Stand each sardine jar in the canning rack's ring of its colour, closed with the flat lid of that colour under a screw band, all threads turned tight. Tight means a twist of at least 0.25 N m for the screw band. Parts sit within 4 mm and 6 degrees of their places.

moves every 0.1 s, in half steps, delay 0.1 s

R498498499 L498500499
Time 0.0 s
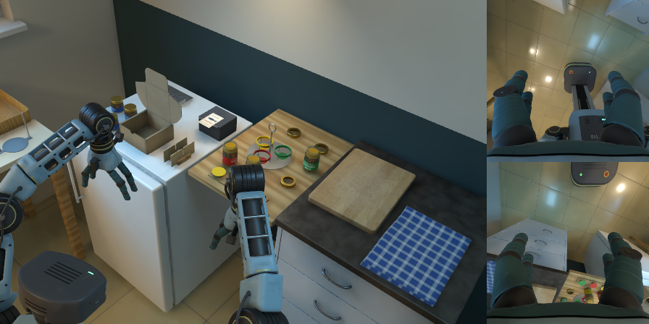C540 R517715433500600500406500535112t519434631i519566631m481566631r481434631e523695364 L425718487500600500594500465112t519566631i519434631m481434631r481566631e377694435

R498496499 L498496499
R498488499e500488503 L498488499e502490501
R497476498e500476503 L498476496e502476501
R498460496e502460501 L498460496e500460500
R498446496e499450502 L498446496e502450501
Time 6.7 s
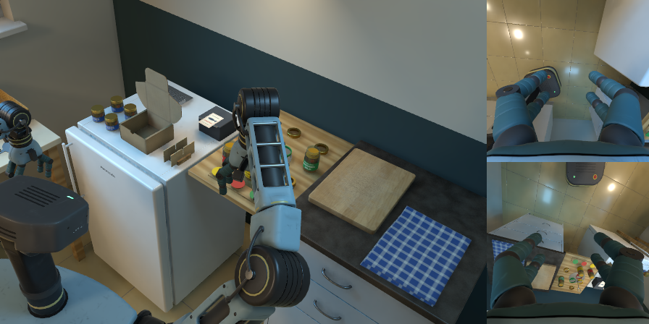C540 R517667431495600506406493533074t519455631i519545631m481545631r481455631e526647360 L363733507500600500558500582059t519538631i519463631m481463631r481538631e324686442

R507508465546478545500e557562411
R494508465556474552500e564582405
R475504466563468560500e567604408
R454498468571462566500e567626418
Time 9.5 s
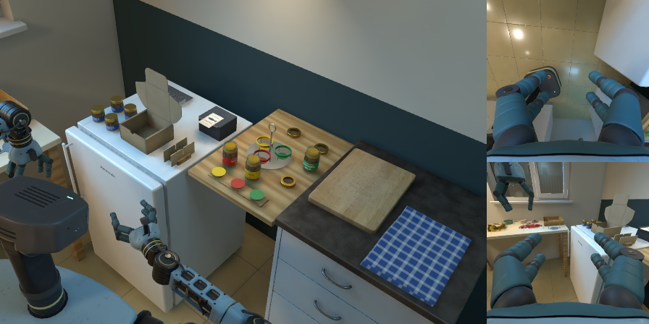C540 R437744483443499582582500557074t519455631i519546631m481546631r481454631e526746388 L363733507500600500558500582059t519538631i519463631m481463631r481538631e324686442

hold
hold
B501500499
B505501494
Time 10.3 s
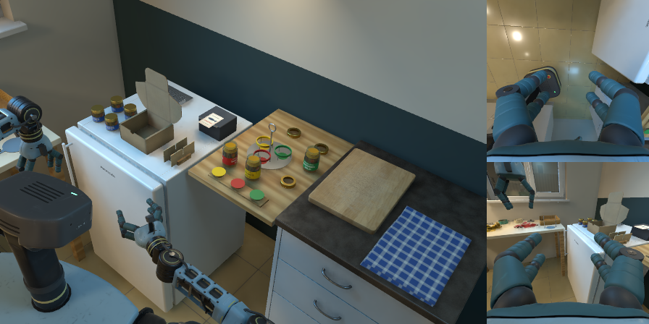C540 R443744488447500585585500553074t519455631i519546631m481546631r481454631e528745389 L371732515500600500561500579059t519538631i519463631m481463631r481538631e328686450

B542510453
B548511446
B553511441
B557512438
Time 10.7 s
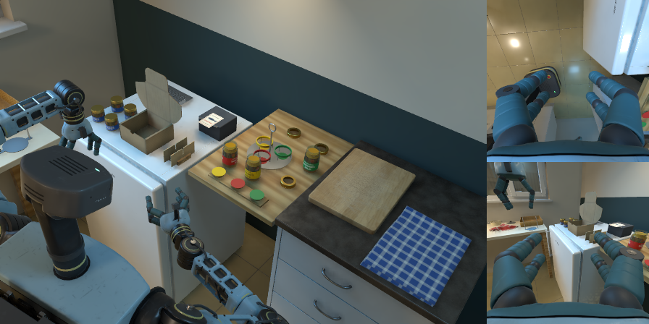C540 R463745502459500591591500541074t519455631i519546631m481546631r481454631e533745392 L396733540500600500572500570059t519538631i519463631m481463631r481538631e343686479

B559513435
B561513434
B561512433
B560512434
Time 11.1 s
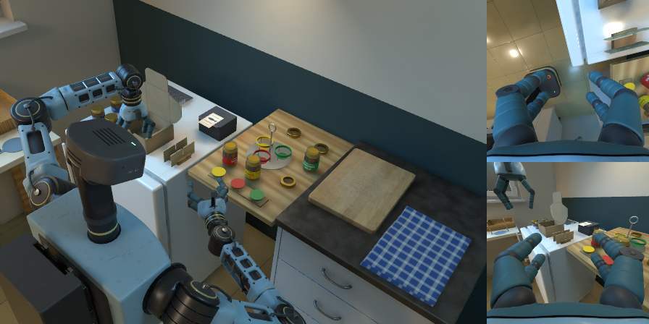C540 R494745517477500597597500523074t519455631i519546631m481546631r481454631e542745396 L434733567500600500584500555059t519538631i519463631m481463631r481538631e371686515

B557512436
B554512440
B550511445
B545510450
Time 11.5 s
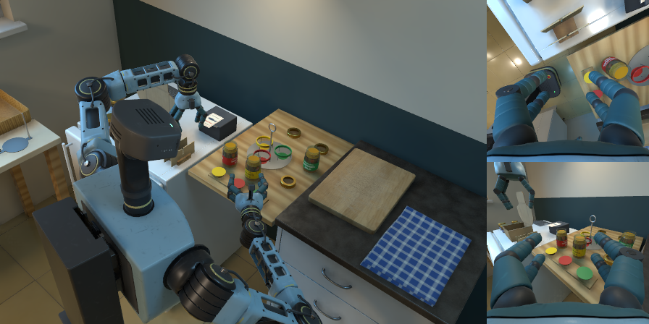C540 R526745525495500600600500505074t519455631i519546631m481546631r481454631e551745397 L476733585499600500592501539059t519538631i519463631m481463631r481538631e404686546

B539509457
B532508465
B524506473
B516504482
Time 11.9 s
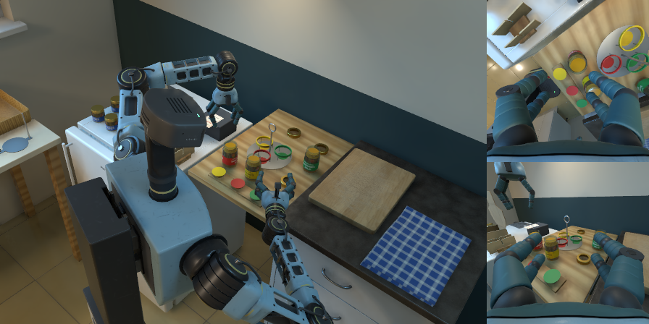C540 R547745528506500600600500494074t519455631i519546631m481546631r481454631e557745397 L505733593499600500596501528059t519538631i519463631m481463631r481538631e431686564

B508502491
hold
hold
hold
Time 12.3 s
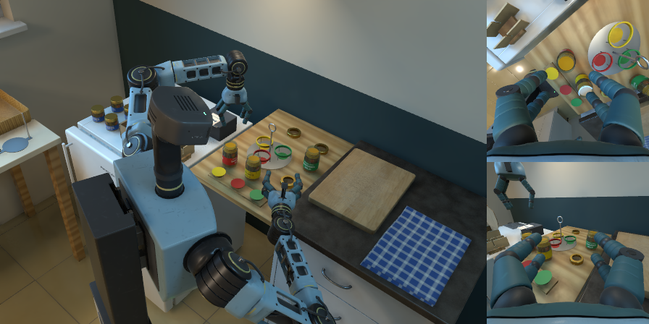C540 R551745527509500600600500491074t519455631i519546631m481546631r481454631e559745397 L510733593500600500597500526059t519538631i519463631m481463631r481538631e438686568

hold
hold
hold
hold
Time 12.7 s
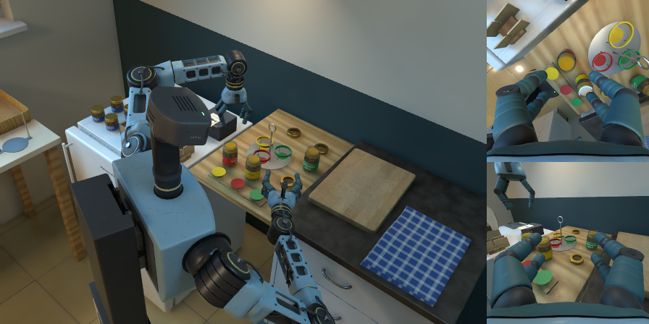C540 R551745528509500600600500491074t519455631i519546631m481546631r481454631e559745397 L510733594499600500597500526059t519538631i519463631m481463631r481538631e438686568

hold
L498514496
L498536496500502500500
L495566496
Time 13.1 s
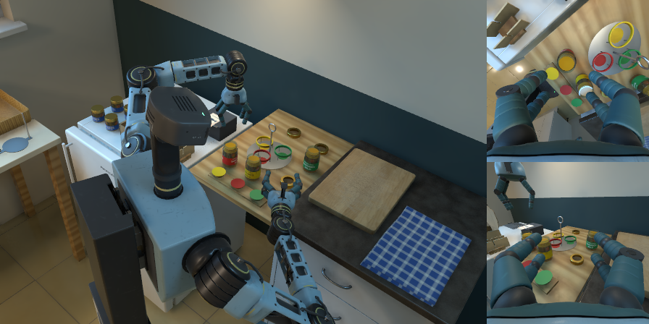C540 R551745528509500600600500491074t519455631i519546631m481546631r481454631e559745397 L510734593500600500597500526059t519538631i519463631m481463631r481538631e438686568

L492588497
L492592497
L492584497
L495564496
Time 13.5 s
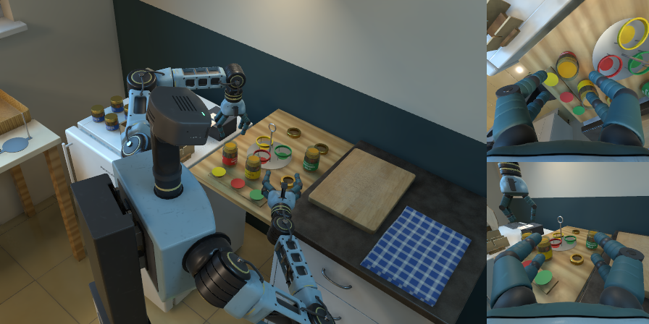C540 R551745528509500600600500491074t519455631i519546631m481546631r481454631e559745397 L509747593499600500597501525059t519538631i519463631m481463631r481538631e437689569

L495546496501502498500
L498528496
L498514496
hold
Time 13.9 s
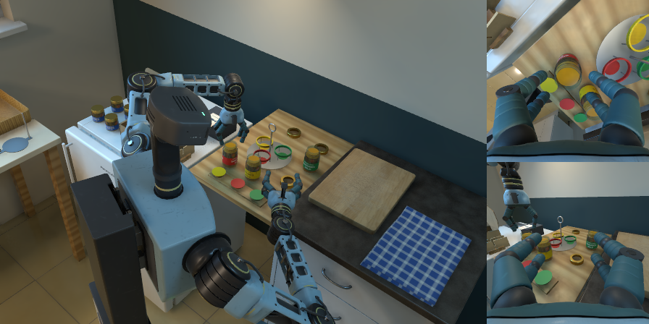C540 R551745528509500600600500491074t519455631i519546631m481546631r481454631e559745397 L509754593500600500597500524059t519538631i519463631m481463631r481538631e436692569

hold
hold
L498516499
L498534499e503516502
L498548499e505522504
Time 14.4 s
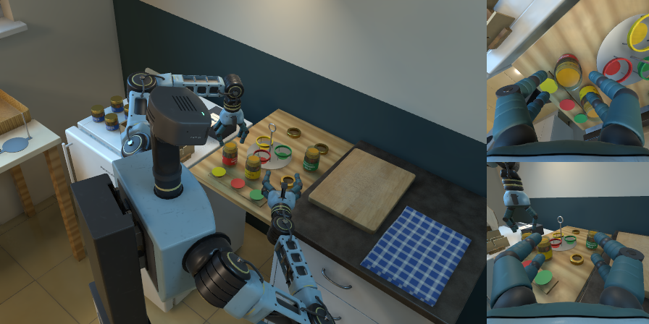C540 R551745528509500600600500491074t519455631i519546631m481546631r481454631e559745397 L509755593500600500597500524059t519538631i519463631m481463631r481538631e436692569

L498548499498500499500
L500534497
L500518497
hold
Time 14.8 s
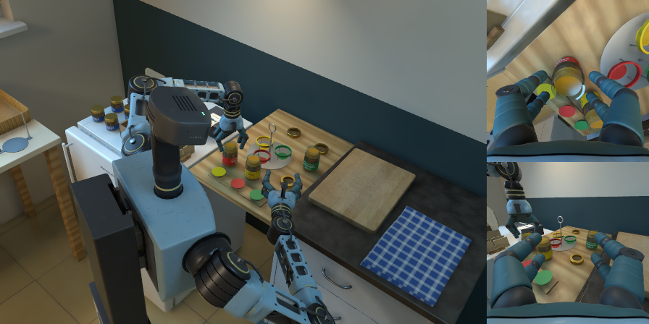C540 R551745528509500600600500491074t519455631i519546631m481546631r481454631e559745397 L509762593500600500597500524059t519538631i519463631m481463631r481538631e437695569

L500500497
hold
hold
Lt500488500i500512500m500512500r500488500
hold
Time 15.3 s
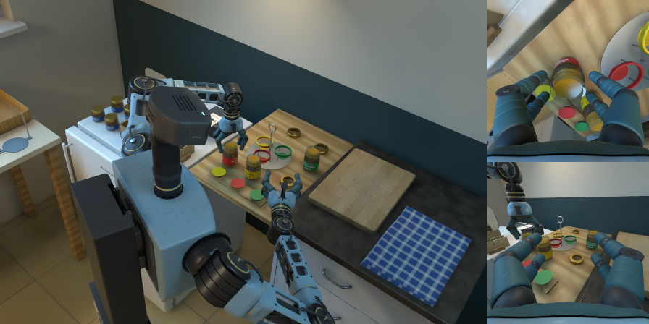C540 R551745528509500600600500491074t519455631i519546631m481546631r481454631e559745397 L509763593500600499597500524058t519537631i519463631m481463631r481538631e437696569

Lt500488500i500512500m500512500r500488500
Lt500496499i500507498m500507498r500493499
Lt500483494i500527490m500527490r500474491
Lt500472488i500540479m500540479r500460480
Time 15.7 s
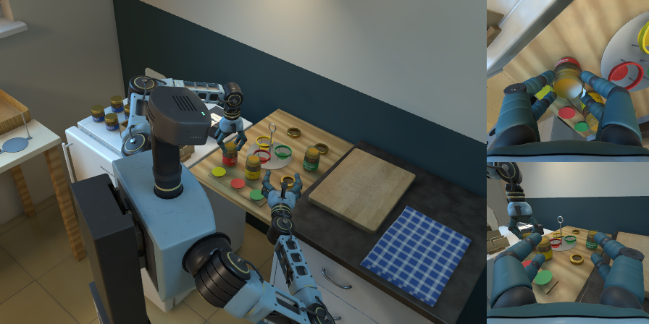C540 R551745528509500600600500491074t519455631i519546631m481546631r481454631e559745397 L509763593500600499597500524035t519525631i519475631m481475631r481525631e437696569

Lt500474489i500537481m500537481r500463481
Lt500477491i500535483m500534483r500465483
Lt499479492i500534484m500532485r500468485
Lt499480493i500532485m500530486r500469486
Lt499481493i500531486m500529487r500470486
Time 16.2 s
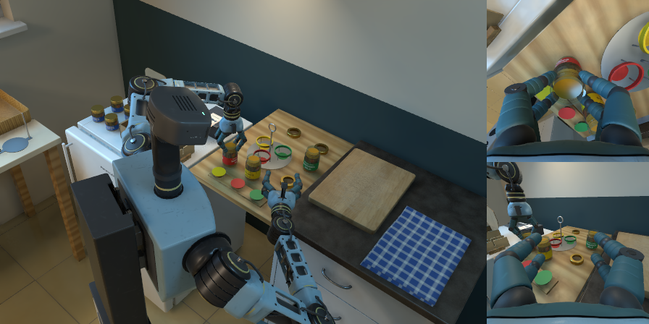C540 R551745528509500600600500491074t519455631i519546631m481546631r481454631e559745397 L509763593500600499597500524029t519522630i519477630m481478630r481523630e437696569

Li500530486m500528487r500471487
Li500530487
Lt499482494m500528488r500472488
Li500529487
L498494496
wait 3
Li500529488m500527488
L500496497
hold
L500488497
L500472497502498501500
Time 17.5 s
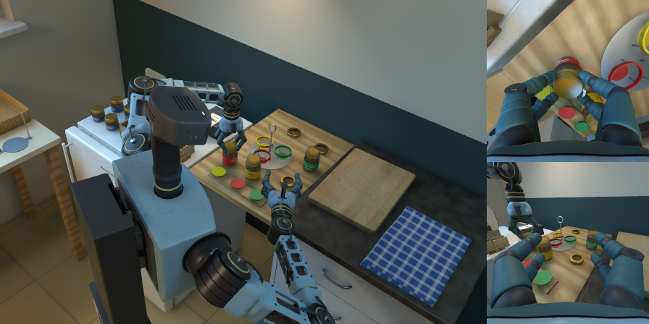C540 R551745528509500600600500491074t519455631i519546631m481546631r481454631e559745397 L509763593500600499597500524030t519523630i519477630m481478630r481523630e437696569

L501444496502496501500
L502414494502492501500
L508388486500490500500t499480493i501532485m501530486r501469485
L519372474500490500500t499477491i501536482m501534483r501465482
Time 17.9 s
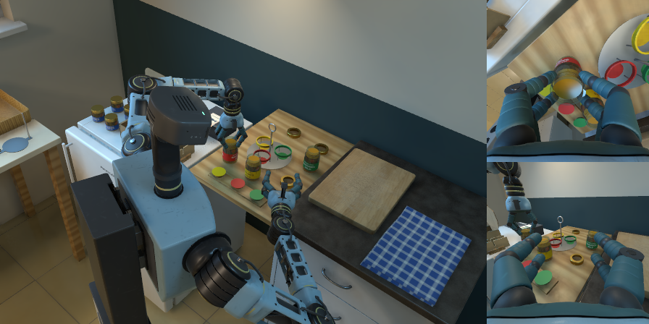C540 R551745528509500600600500491074t519455631i519546631m481546631r481454631e559745397 L509757593500600500597500526030t519523630i519477630m481478630r481523630e436695569

L537376455500496500500t499475489i501539479m501537480r501462479
L557392435500504500500
L573418417500512500500i501538479e564452495
L586444402500518500500t499476490m501536480r501464480
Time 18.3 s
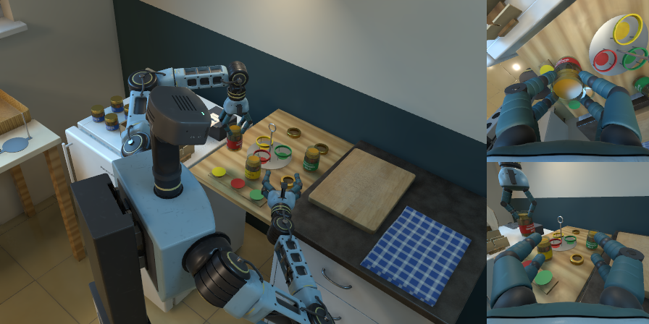C540 R551745528509500600600500491074t519455631i519546631m481546631r481454631e559745397 L514739588500600500596500529029t519522629i519477630m481478630r481522630e439690569

L595466394500520500500
L599478389500522500500
L601486386500520500500
L600490385500518500500
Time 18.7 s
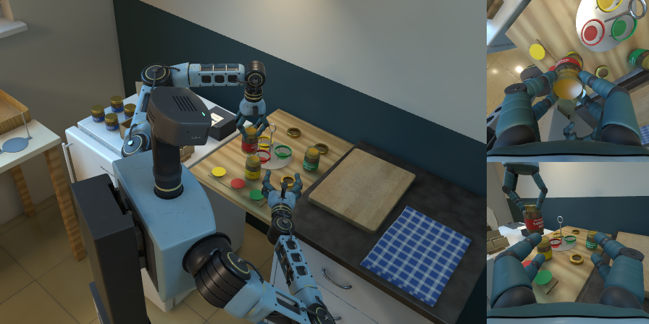C540 R551745528509500600600500491074t519455631i519546631m481546631r481454631e559745397 L528732574500600500598500519029t519522629i519477630m481478630r481522630e451683568

L596492380498518499500e603470467
L590494375498518499500
L578494371498518499500
L561494366498520499500
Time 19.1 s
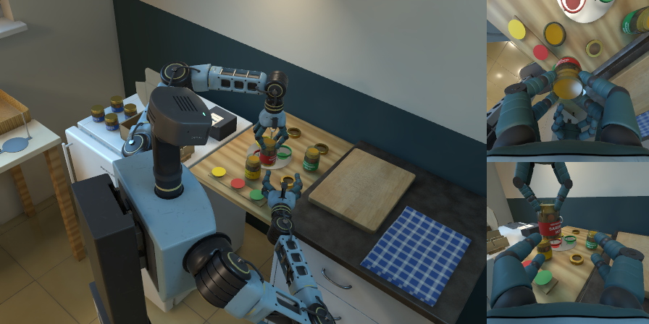C540 R551745528509500600600500491074t519455631i519546631m481546631r481454631e559745397 L543731556499600501600501509029t519522629i519477630m481478630r481522630e467679563

L542496374498520499500
L522496391498520499500
L507498418498518499500
L499498442498516499500
